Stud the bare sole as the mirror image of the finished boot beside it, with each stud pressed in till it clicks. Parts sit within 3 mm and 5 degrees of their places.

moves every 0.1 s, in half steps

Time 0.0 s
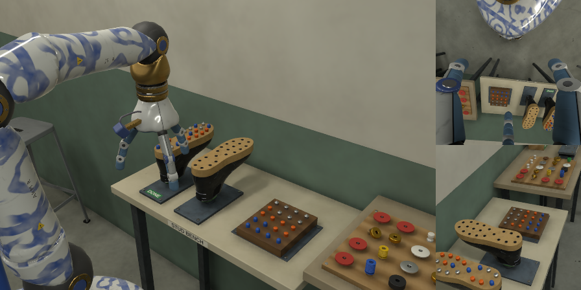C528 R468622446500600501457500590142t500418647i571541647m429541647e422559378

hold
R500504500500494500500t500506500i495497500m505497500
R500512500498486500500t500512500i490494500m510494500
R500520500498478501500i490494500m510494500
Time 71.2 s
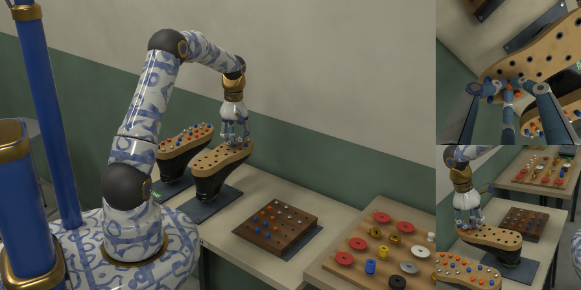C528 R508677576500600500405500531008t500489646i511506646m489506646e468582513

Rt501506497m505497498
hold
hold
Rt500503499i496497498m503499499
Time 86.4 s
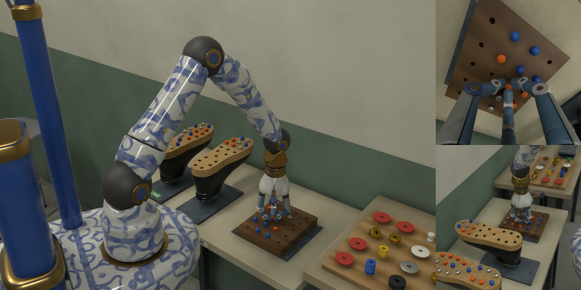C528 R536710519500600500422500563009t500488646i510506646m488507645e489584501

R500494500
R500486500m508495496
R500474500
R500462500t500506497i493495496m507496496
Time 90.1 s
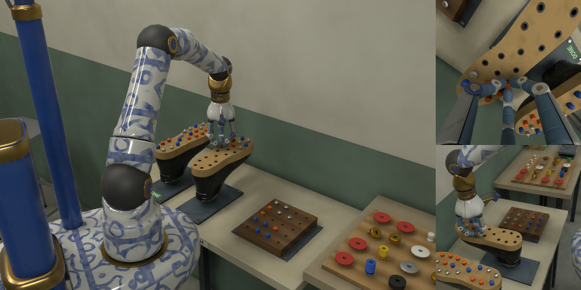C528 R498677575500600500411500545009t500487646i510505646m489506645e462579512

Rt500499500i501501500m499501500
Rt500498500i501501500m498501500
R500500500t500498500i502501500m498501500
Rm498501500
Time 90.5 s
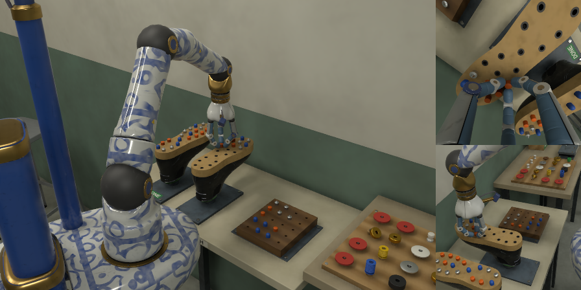C528 R498677575500600500411500545013t500485646i512507647m487507646e462579512

Rm499500500
R500498498t500499500i502501500m499500501
R500488498t500499500m499501501
R500478500
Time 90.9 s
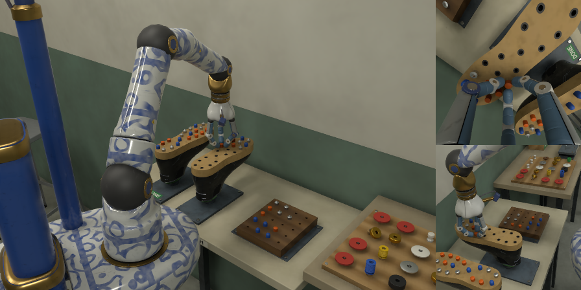C528 R498676575500600500411500545016t500484646i514508646m486508646e462579512

R500484500t500499500i501501500
hold
hold
Rt500502500i498499500m502499500
Rt500504500i496498500m504498500
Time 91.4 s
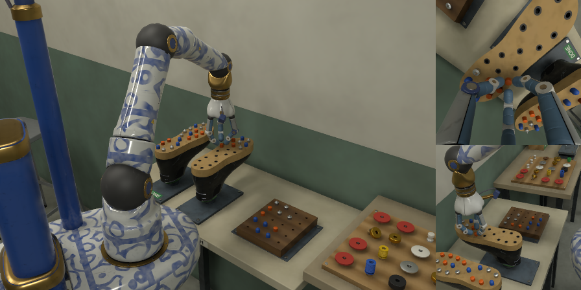C528 R498675575500600500411500545016t500484646i514508647m486508647e462578511

hold
Rt500504500i496498500m504497500
Rt500504500i496498500m504497500
Rt500504500i496497500m504497500
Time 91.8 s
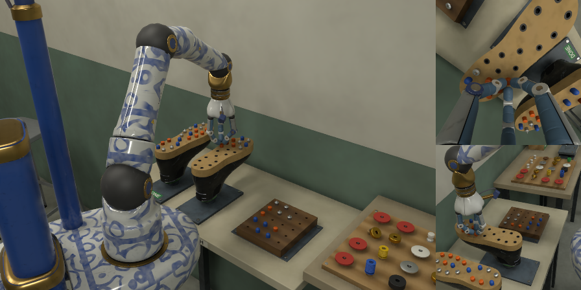C528 R498675575500600500411500545006t500489646i510506647m491505647e462578511

Rt500504500i495497500m505498500
Rt500504501i495497500m505498500
R500500500t500504501i495498500m504498500
R500510500t500503500i498499499m502499499
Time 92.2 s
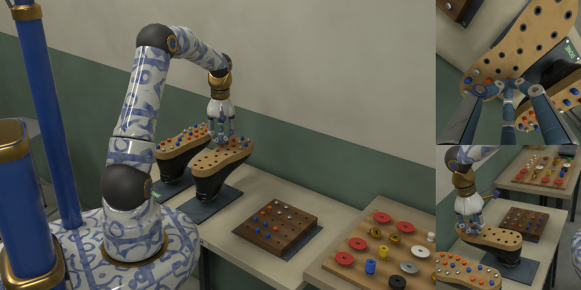C528 R498675575500600500411500545000t500492648i507504648m493504648e462578511

R500520500t500505497i493496496m508496496
R500526500t500511494i485491491m515492491
R500534500t500524485i470483476m530483476
Rt500534473i459477457m540477457
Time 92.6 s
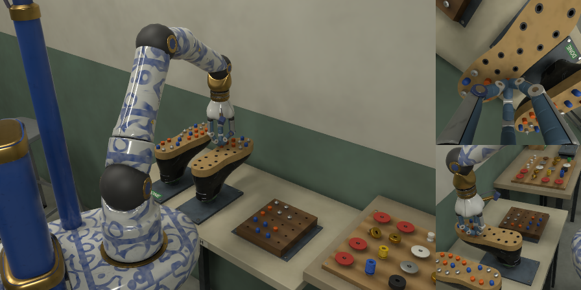C528 R498676575500600501411500545000t500494647i507503647m494503647e462579512

R502534499t500535472i458477454m542477454
hold
hold
R502508500t500530476i461478460m538478460
R503486497t500515489i477487481m523487481
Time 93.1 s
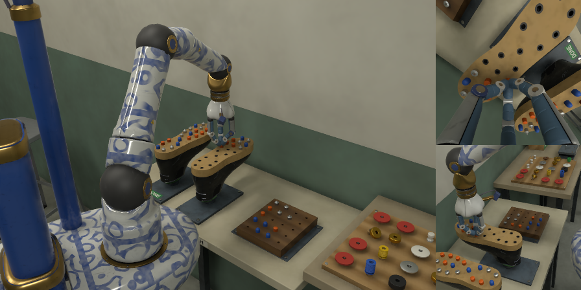C528 R498676575500600500410500545000t500494646i507503647m494503647e462579511

R511468478t500496498i500501496m500501496
R521456454t500488500i509506499m491506499
R532468427i510506501e496466456
R539484413m492505502
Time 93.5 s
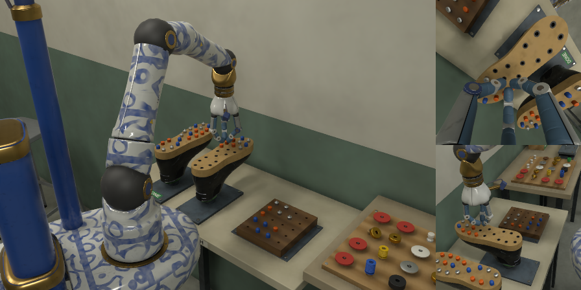C528 R502669566500600500411500545012t500485646i512507645m489507645e462573504

R542494403t500497501
R542504401
R542514403
R541522405
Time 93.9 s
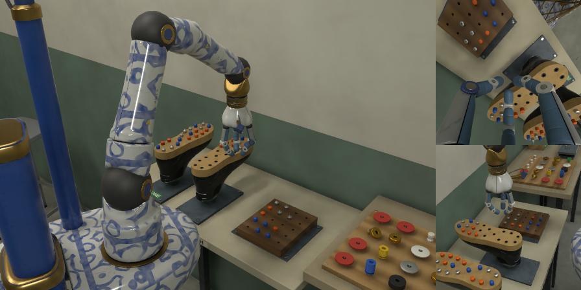C528 R511670545500600501411500545019t500482647i515509647m485509647e463567493

R541530407
R540536411
R537542412
R537548414e524504495
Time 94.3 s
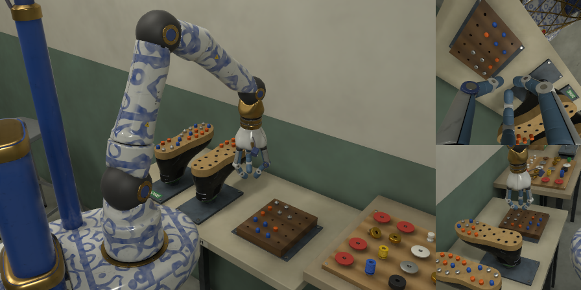C528 R520678525500600500411500545020t500482647i515509647m485509647e467566487

R536552418e530510503
R533558422
R531566423
R528570433
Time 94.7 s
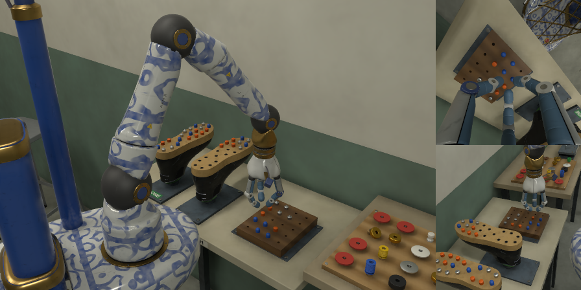C528 R527691507500600500411500545020t500482647i515509647m485509647e476569487

R521570454
R511566472
R505554487500500500500
R501542496
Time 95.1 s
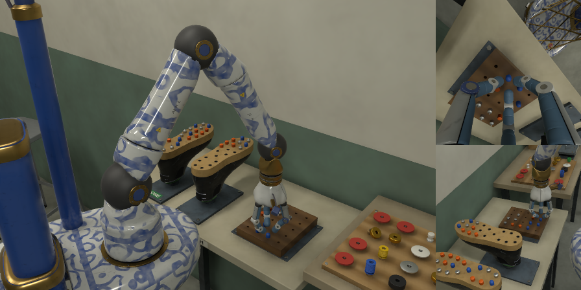C528 R531704499500600500411500545020t500482647i516509647m485509647e487575489

R500528500
R500518500
hold
R500502500
